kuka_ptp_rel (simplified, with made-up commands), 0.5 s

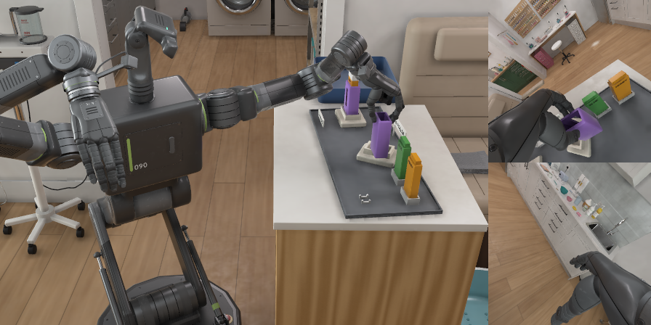R joints 147 45 -88 103 -80 98 -120, 430 -174 307, 0 0 -100, 100 0 0, 96, tips 15 -12 123, 21 106 124, 4 106 125, -13 107 122, -28 104 102. L joints 113 98 -64 111 63 -115 60, 312 589 174, 0 0 -100, -41 -91 0, 30, tips 15 -24 124, 23 -69 125, 6 -69 125, -10 -42 56, -22 -42 51. Torso joints 189. Base. Camera 1357 -330 862, -77 37 -52, 44 90 -3

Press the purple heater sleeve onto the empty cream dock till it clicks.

R: PTP_REL {A1 0.38, A2 -0.07, A3 -0.19, A4 -0.17, A5 0.19, A6 -0.02, A7 -0.10}
L: PTP_REL {A1 -38.42, A2 4.58, A3 30.80, A4 -1.51, A5 3.61, A6 0.78, A7 14.37}
L: GRIP(15.5)
SET_torso({t1 -1.1})
